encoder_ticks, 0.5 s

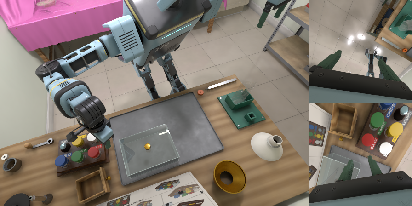R joints -32 91 74 109 83 -100 -91, 412 -549 137, 7 -18 -98, -95 -32 -1, 44. L joints 19 122 32 113 126 -93 36, 395 366 282, 0 0 -100, 0 -100 0, 110. Torso joints 365. Base. Camera 733 -456 769, -47 24 -85, 55 83 -8
1679,3078,2887,3285,2988,909,1014,44,2262,3434,2411,3333,3478,990,2458,110,365,0,0,2048

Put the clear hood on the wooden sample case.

1646,3285,2896,3289,2988,921,1175,44,2267,3435,2413,3330,3481,985,2457,110,362,0,0,2048
